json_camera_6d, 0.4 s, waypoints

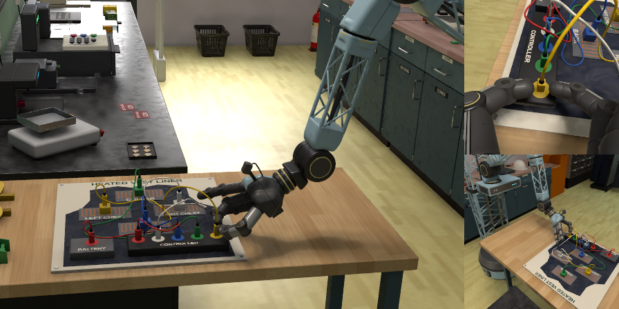R -34 172 1728, -82 57 -1, -27 -37 89, 19, tips 0 -22 158, 30 119 162, 0 20 160, -30 121 161. Base. Camera 1701, 4 -93 -36
{"arm": {"position": [-0.034, 0.172, 1.728], "rotation": [-0.505, -0.730, -0.460, -0.267, -0.375, 0.888], "gripper": 0.019, "thumb": [0.000, -0.022, 0.158], "index": [0.030, 0.119, 0.162], "middle": [0.000, 0.020, 0.160], "ring": [-0.030, 0.121, 0.161]}, "base": [0.000, 0.000, 0.000]}

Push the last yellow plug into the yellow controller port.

{"arm": {"position": [0.003, 0.142, 1.727], "rotation": [-0.549, -0.699, -0.457, -0.268, -0.371, 0.889], "gripper": 0.023, "thumb": [0.000, -0.024, 0.158], "index": [0.030, 0.124, 0.157], "middle": [0.000, 0.023, 0.160], "ring": [-0.030, 0.125, 0.157]}, "base": [0.000, 0.000, 0.000]}
